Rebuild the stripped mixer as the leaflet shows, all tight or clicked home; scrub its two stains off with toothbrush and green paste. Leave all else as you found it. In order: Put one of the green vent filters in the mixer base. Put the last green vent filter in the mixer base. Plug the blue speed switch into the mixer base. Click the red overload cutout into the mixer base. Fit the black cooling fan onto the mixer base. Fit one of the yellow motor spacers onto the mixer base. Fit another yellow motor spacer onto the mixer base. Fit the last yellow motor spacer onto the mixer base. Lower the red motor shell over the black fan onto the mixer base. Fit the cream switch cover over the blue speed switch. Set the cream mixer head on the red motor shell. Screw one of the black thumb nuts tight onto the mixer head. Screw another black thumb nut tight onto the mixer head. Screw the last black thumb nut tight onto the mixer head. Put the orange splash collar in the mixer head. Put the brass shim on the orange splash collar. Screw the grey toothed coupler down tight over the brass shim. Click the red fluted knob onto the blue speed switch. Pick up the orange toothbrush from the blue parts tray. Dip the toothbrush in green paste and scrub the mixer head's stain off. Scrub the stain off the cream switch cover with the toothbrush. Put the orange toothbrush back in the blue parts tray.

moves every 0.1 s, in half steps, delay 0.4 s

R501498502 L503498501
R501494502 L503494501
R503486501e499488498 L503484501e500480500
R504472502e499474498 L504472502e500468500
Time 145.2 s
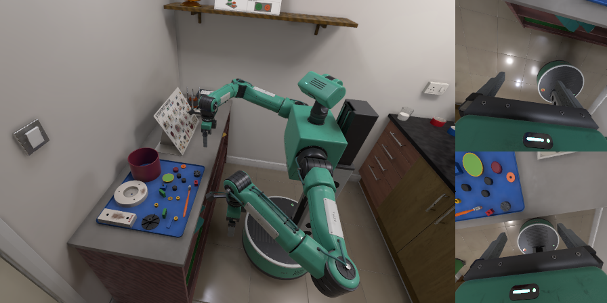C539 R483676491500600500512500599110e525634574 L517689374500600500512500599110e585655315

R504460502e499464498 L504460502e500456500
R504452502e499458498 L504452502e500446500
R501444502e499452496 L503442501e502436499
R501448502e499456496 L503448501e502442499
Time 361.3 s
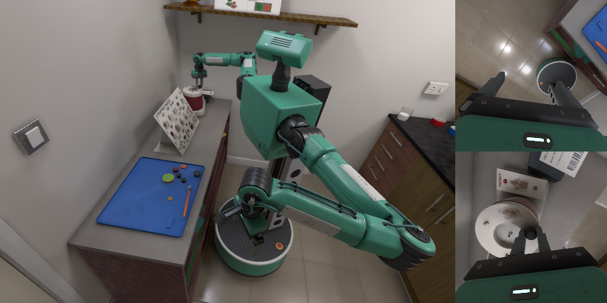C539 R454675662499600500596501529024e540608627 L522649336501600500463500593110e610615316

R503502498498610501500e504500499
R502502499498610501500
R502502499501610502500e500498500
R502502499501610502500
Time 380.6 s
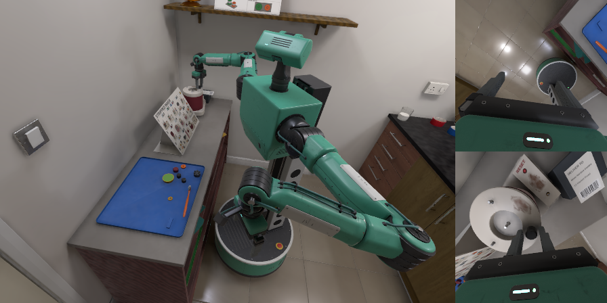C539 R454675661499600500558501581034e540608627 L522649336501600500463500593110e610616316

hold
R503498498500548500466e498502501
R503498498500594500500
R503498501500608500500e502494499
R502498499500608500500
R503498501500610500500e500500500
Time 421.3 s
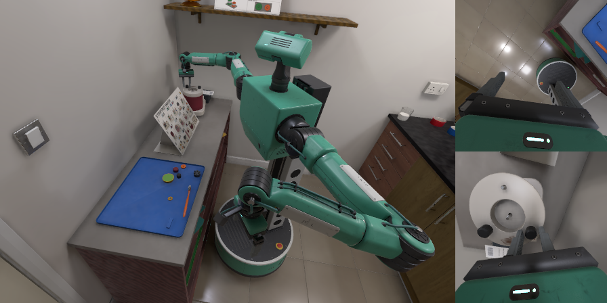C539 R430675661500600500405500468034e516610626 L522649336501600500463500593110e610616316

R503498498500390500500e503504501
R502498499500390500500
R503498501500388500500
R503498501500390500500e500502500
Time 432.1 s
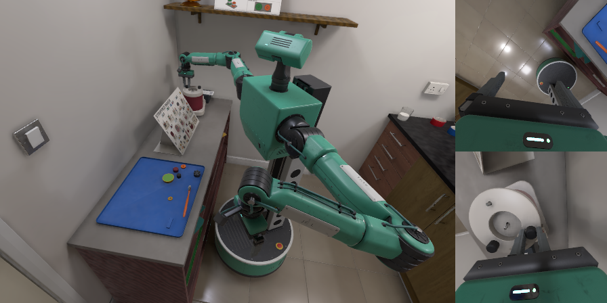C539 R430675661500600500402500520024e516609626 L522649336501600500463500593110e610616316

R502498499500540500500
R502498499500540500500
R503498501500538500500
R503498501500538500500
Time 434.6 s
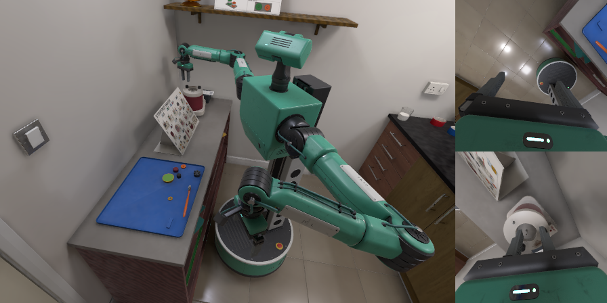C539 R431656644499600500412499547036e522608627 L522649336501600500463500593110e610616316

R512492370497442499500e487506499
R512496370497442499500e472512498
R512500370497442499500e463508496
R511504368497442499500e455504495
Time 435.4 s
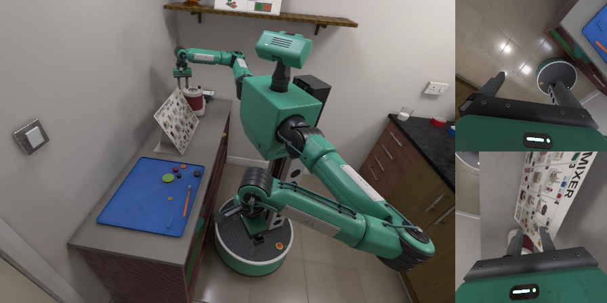C539 R435649593499600501405499470036e521608627 L522649336501600500463500593110e610616316

R512520373498444501500
R511522376500444500500
R511526376499444498500
R513530377497446499500
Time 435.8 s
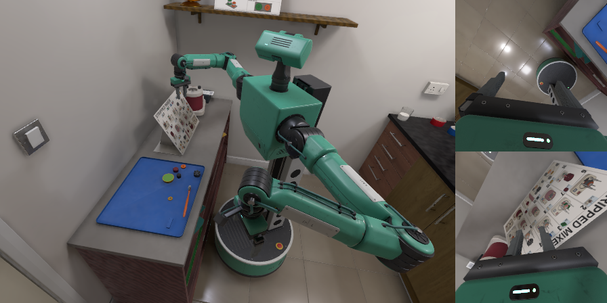C539 R437652561500600501430500429036e507610624 L522649336501600500463500593110e610616316

R512534380497446499500
R511538378499446498500e393522423
R510542381500448500500e398522412
R510546384498448501500
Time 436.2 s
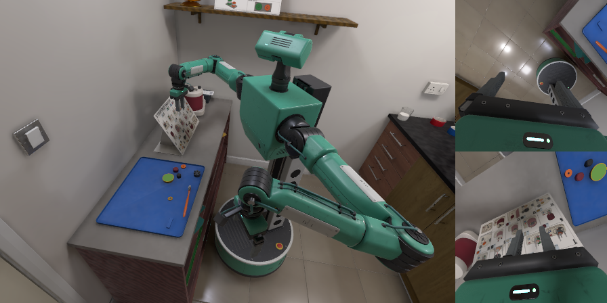C539 R439657533500600501466501406036e485614616 L522649336501600500463500593110e610616316

R512552387497448499500
R512558390498450501500
R509566394498454501500
R508574399500456500500
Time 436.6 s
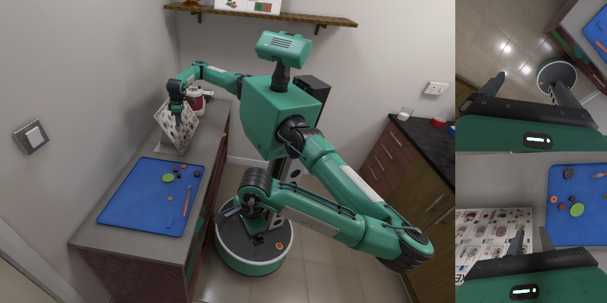C539 R441665510500600501501501400036e463619600 L522649336501600500463500593110e610617316

R508584409499458498500
R507594418497462499500e475548418
R505602436498472501500e486548434
R504604453498480501500e496550449
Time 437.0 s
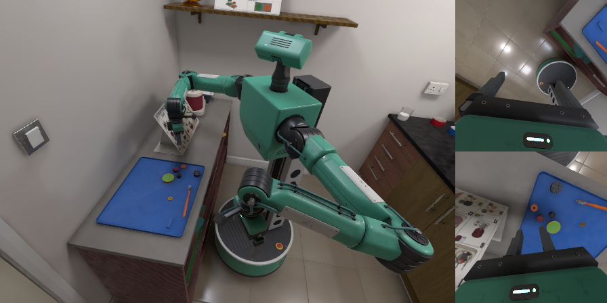C539 R443680482500600501541501409036e447628578 L522649336501600500463500593110e610617316

R503592473498486501500e503544469
R502572492
R501538502
R501512504
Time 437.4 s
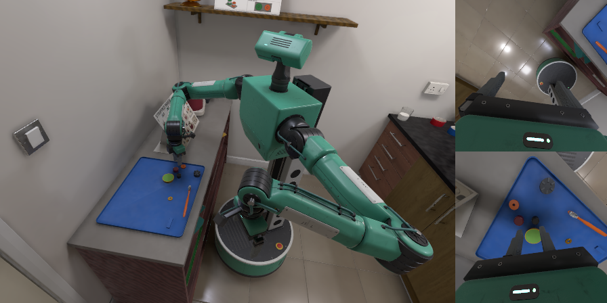C539 R445701465500600501563500423036e441639560 L522649336501600500463500593110e610617316

hold
R499498503
hold
hold
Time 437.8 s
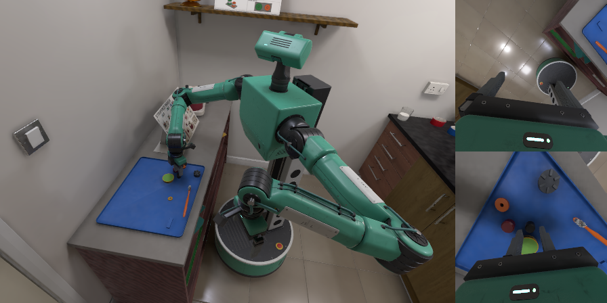C539 R445714463500600500567500426036e441646555 L522649336501600500463500593110e610617316

R499498506
hold
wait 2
R501518502
R502538503
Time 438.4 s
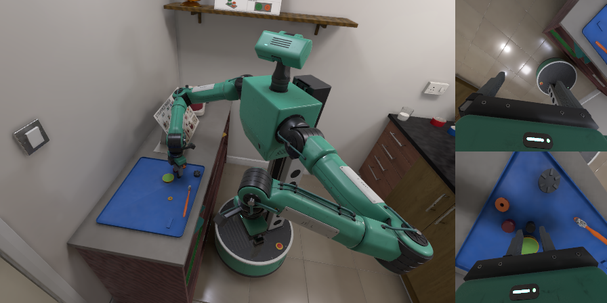C539 R445714463500600500567500425036e442646555 L522649336501600500463500593110e610617316

R502536503
R502524503
R501510502
hold
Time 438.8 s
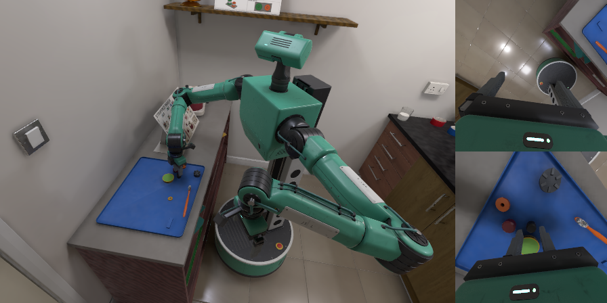C539 R445716463500600500567500425036e442647555 L522649336501600500463500593110e610617316

hold
R501500502500500500465
hold
hold
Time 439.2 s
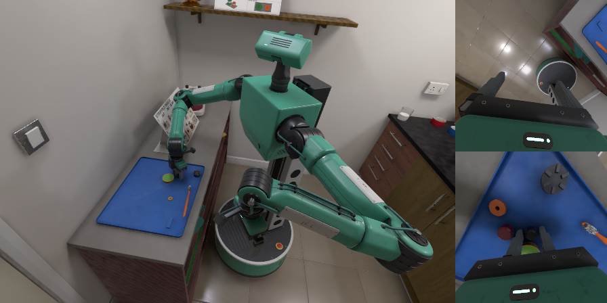C539 R445722463500600500567500425036e443650555 L522649336501600500463500593110e610617316

hold
hold
hold
R501494504
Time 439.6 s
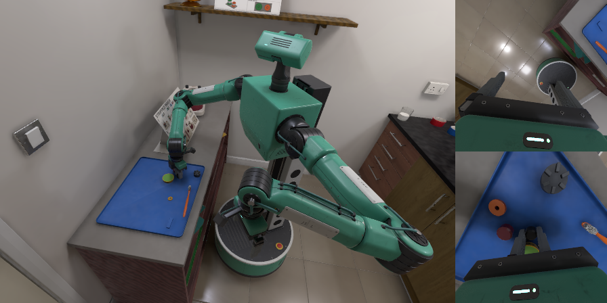C539 R445722463500600500567501425024e443650555 L522649336501600500463500593110e610617316

R501470509
R501442516
R501420536
R499410559
R498412579
R500420592e526444587
R500430602e538444598
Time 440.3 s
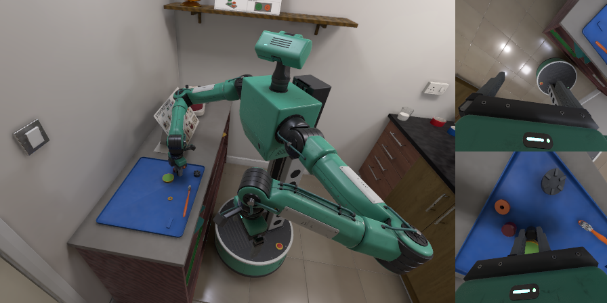C539 R445716465500600500567500425024e442647557 L522649336501600500463500593110e610617316

R499438608e552450600
R499446612500502500500e566454603
R501450614
R499454615
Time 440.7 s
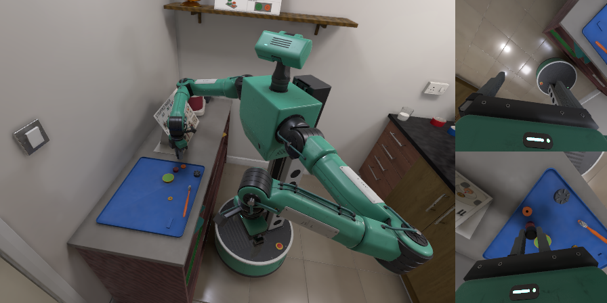C539 R445697480500600500567500425024e446636574 L522649336501600500463500593110e610617316

R499460615502500499500
R498464618
R500466616502502499500
R500468616
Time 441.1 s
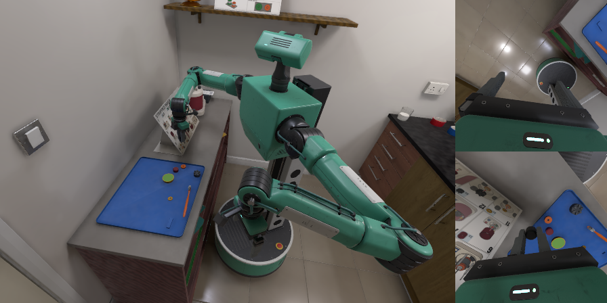C539 R444685504499600499566500425024e460625596 L522649336500600500463500593110e610617316

R500470619
R500472619
R500474619e599476531
R498478620e594482523
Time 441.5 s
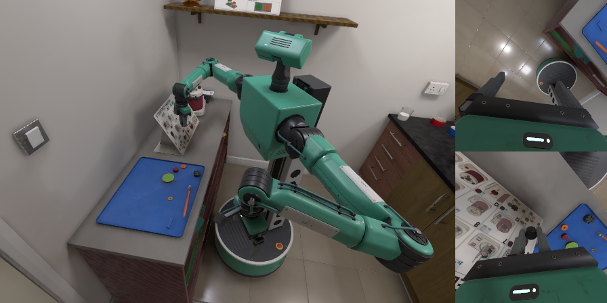C539 R444676529500600500565500424024e483617615 L522649336501600500463500593110e610617316

R498480620500502500500e586482516
R500480619e578486512
R501482621e571490507
R499484622503502501500
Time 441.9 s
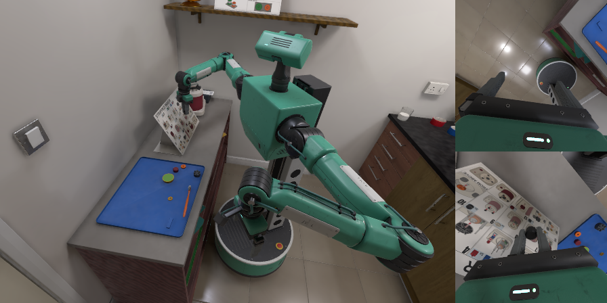C539 R444671552500600500565500424024e507610624 L522649336501600500463500593110e610617316

R499486622
R498490620
R498492620e532498500
R499496622500502500500e524504500
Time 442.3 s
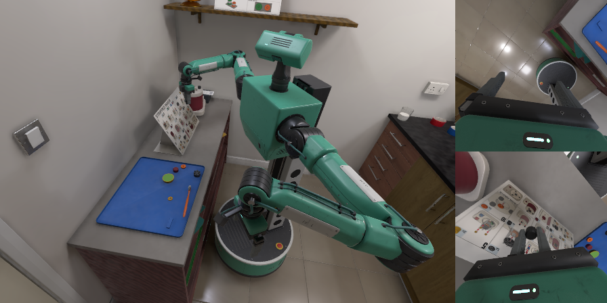C539 R443667582500600499564499424024e525607627 L522649336501600500463500593110e610617316

R499500622e514500500
R499506615e500500500
R500514602e496504501
R499522576
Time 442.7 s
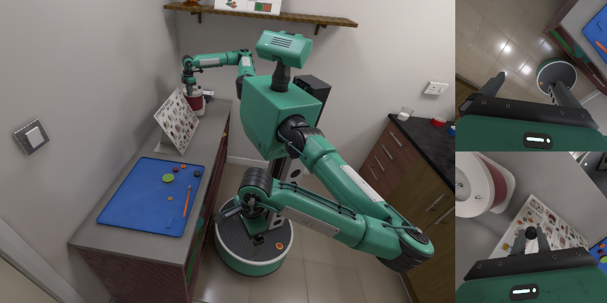C539 R442665609500600500564500423024e534604627 L522649336501600500463500593110e610616316

R500524549
R500516522
hold
hold
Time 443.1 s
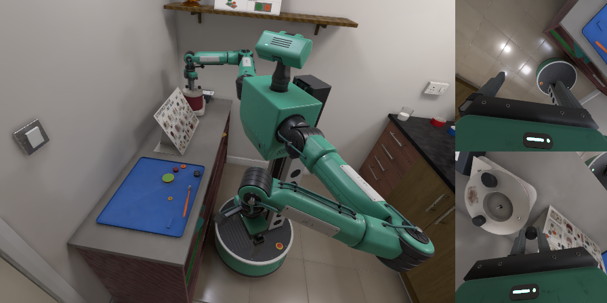C539 R442666634500600499563499422024e535605627 L522649336501600500463500593110e610616316

hold
hold
hold
R503498498
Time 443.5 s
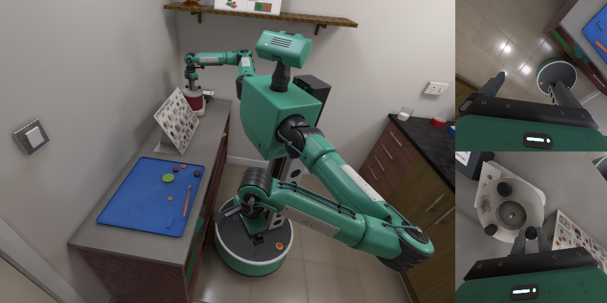C539 R442670641500600500563500422024e534605627 L522649336501600500463500593110e610616316

R505498497
hold
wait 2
R502500499
R502506499499502503500
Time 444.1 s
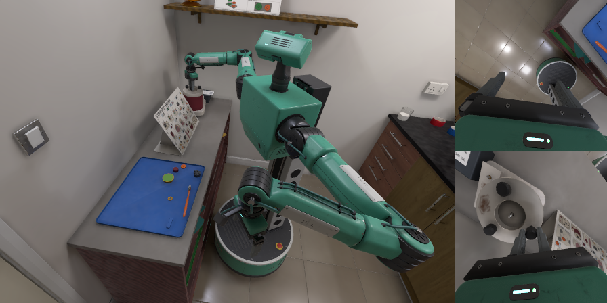C539 R442670640500600500563500422024e534605627 L522649336501600500463500593110e610616316

R502508499
R503508501
R503508501
R502508499
R502508499
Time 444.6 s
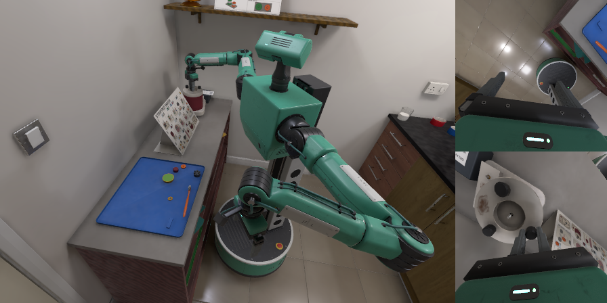C539 R442671640499600500562500422024e534605627 L522649336501600500463500593110e610616316

R502510499
R502508499
hold
hold
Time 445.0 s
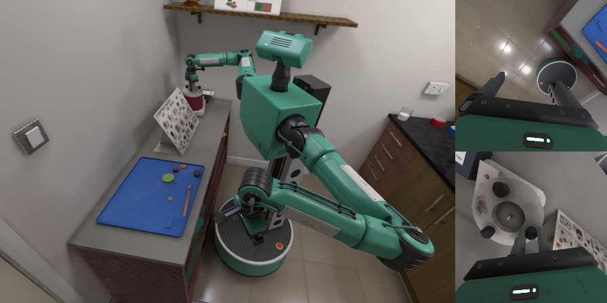C539 R442673640499600500562501422024e534605627 L522649336501600500463500593110e610616316

R502502499500546500500e500504500
R502502499500590500500
R502502499500606500500
R502502499500610500500e500498500
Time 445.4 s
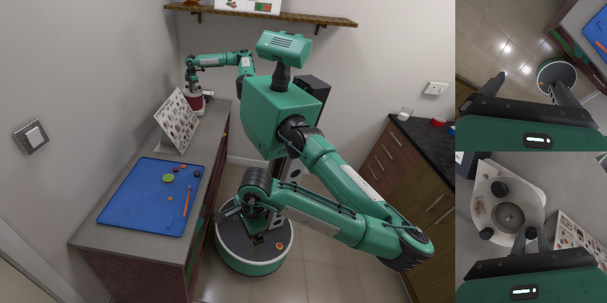C539 R442674640499600500562501422024e534605627 L522649336501600500463500593110e610616316

R502502499500610500500
R502502499500610500500
R502502499500610500500e502496499
R502502499500610500500
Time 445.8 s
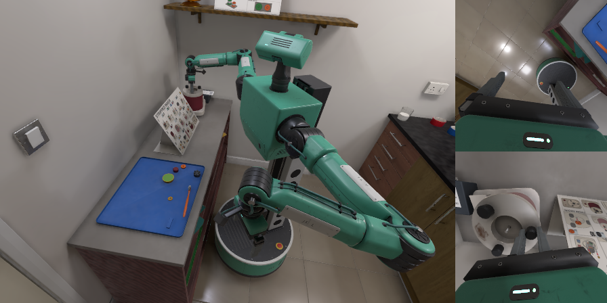C539 R442674640499600500505500400024e534604627 L522649336501600500463500593110e610616316

R502502499500610500500e500500500
R502502499500610500500
R502502499500610500500
R503502501500610500500e502494499
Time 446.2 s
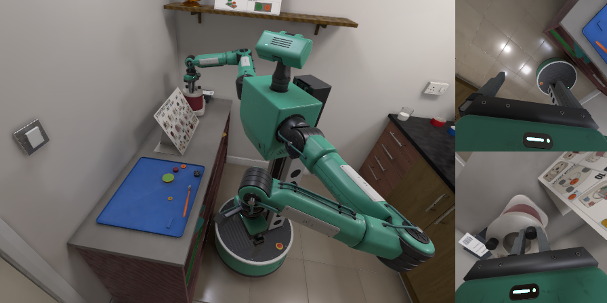C539 R442674640500600500430500428024e533604627 L522649336501600500463500593110e610616316

R503502501500610500500
R503502501500610500500e500500500
R503502501500608500500
R503502501500608500500
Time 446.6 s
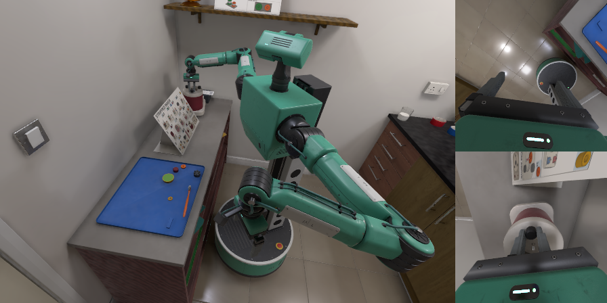C539 R442674640500600500400500502024e533602627 L522649336501600500463500593110e610616316

R503502501500610500500e502494499
R503502501500604500500
R503502501500566500500
hold
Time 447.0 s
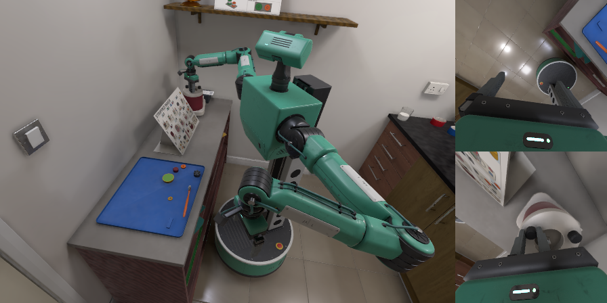C539 R442674640500600500433500574024e533602627 L522649336501600500463500593110e610616316

hold
hold
R503498501
hold
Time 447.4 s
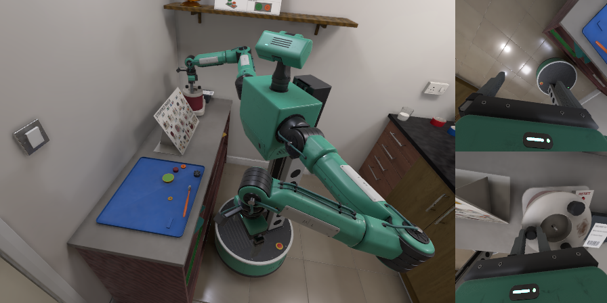C539 R442675640500600499485501599024e532600627 L522649336501600500463500593110e610616316

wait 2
R503500501500454500510
R503502501500408500500e503506501
R502500499500392500500
R502498499500390500500e503506501
R502498499501390502500
R503498501501390502500e501510502
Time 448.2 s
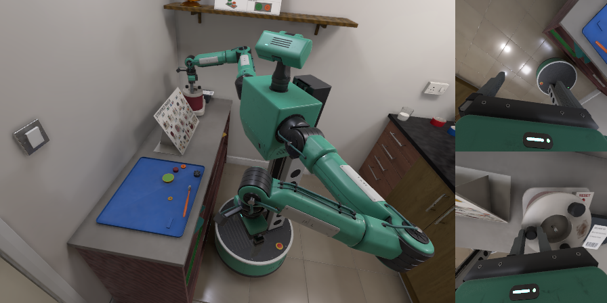C539 R442675640500600499472501596034e532600627 L522649336501600500463500593110e610616316

R503496501500390500500
R502498499500390500500
R503498501500390500500e503508501
R503498501500390500500
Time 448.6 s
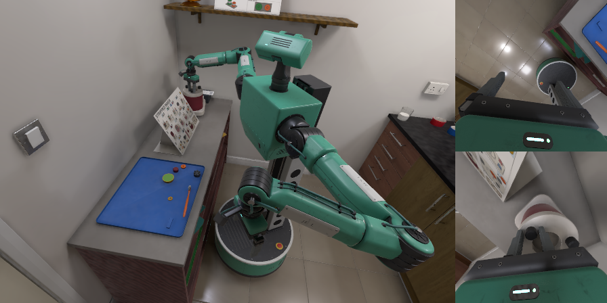C539 R442675640500600500411500545034e533601627 L522649336501600500463500593110e610616316

R503498501500390500500
R502498499500390500500e503506501
R502498499500390500500
R502498499500390500500
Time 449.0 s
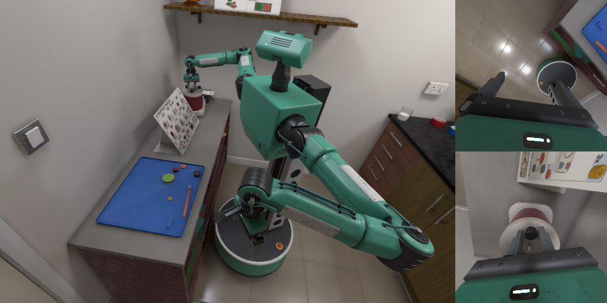C539 R442675640500600500406500465034e533603627 L522649336501600500463500593110e610616316

R502496499500390500500e503506501
R502496499498390501500
R503498501498390501500e503508501
R503498501500388500500
